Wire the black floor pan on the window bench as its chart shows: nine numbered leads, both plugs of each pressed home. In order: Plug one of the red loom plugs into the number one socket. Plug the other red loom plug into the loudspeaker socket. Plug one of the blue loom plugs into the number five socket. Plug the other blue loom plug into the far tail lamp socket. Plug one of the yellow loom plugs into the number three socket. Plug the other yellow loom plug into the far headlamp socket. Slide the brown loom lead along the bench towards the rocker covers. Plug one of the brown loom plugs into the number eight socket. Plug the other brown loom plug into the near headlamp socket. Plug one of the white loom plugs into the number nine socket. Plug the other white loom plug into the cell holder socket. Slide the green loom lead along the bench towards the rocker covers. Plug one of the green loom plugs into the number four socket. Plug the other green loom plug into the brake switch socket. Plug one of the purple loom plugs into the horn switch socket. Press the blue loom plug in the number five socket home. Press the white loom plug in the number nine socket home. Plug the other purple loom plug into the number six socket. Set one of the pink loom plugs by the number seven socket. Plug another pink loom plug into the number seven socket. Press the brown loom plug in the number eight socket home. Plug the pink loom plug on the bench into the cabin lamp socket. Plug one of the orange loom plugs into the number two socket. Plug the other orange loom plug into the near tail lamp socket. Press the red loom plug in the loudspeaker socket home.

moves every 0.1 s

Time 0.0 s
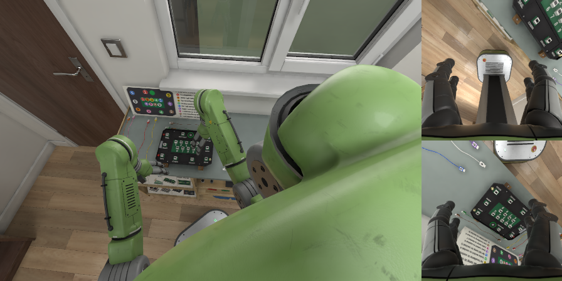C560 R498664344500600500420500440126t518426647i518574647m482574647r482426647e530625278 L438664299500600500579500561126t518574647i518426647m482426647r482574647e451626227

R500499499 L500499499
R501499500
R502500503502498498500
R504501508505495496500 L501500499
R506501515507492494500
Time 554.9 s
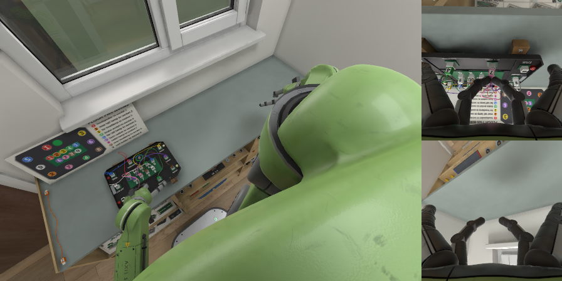C560 R579644387493587549401500486126t518402631i518604628m482521646r482478647e544615295 L426682291468583545419500441126t518598631i518396628m482492647r482507646e457629187

hold
hold
L499501499
hold
L498501499
hold
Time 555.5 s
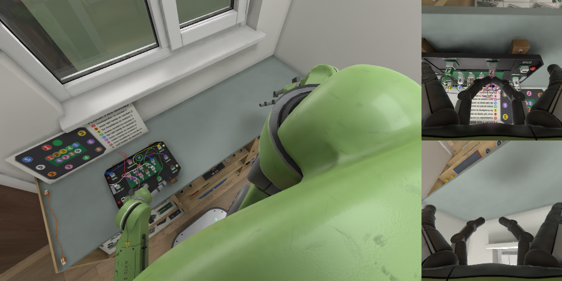C560 R579644387493587549401500486126t518402631i518604628m482521646r482478647e544615295 L426682291468583545419500441126t518598631i518396628m482492647r482507646e457629187

hold
Lm500503498r500498499
Lm500504496r500497498
Lr500496497
Lm500506496r500495497
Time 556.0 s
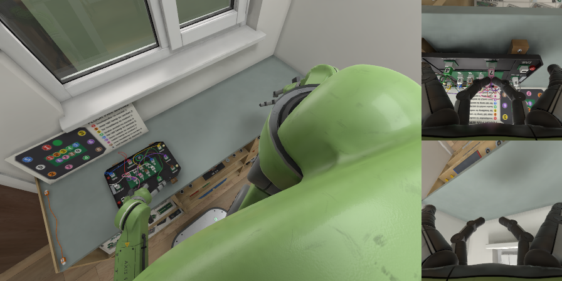C560 R579644387493587549401500486126t518402631i518604628m482521646r482478647e544615295 L425682291468584544419500441126t518598631i518396628m482491645r482507645e457629187

Lm500509496r500494497
Lm500511496r500493497
hold
L500501499
L500502499
L500503499
L500505499m500502500r500498500
L500507498m500504500r500496500
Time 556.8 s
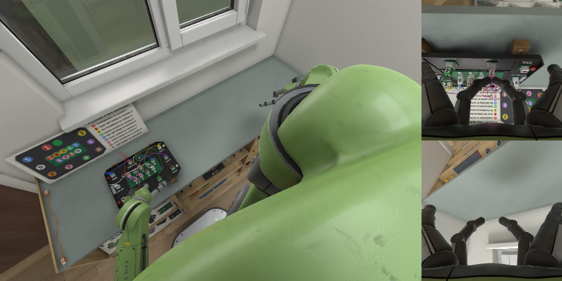C560 R579644387493587549401500486126t518402631i518604628m482521646r482478647e544615295 L426682292468583545419500441126t518598631i518396628m482492646r482508646e457629187

L499509498m500505500r500494500
L499509499m500507499r500493499
L500509498m500508498r500491498
L500510498m500509497r500490496
hold
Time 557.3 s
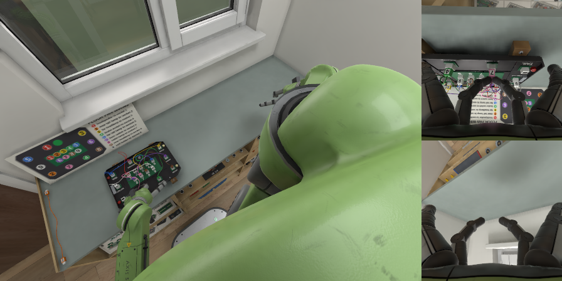C560 R579644388493587550401500486126t518402631i518604628m482521646r482478647e544615296 L425683292467582546419500441126t518598631i518396628m482493647r482508647e456629187

hold
L499508499
L499506499
L499502499
L499499499
Lm500501498r500497498
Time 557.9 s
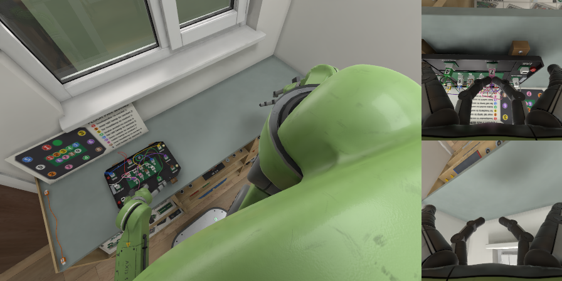C560 R579644387493587549401500486126t518402631i518604628m482521646r482478647e544615295 L426682291468583545419500441126t518598631i518396628m482493647r482508647e457629187

Lm500502497r500496497
Lm500501497r500495496
Lm500503497r500493495
Lm500505497r500492495
Lm500507497r500490496
L500498500
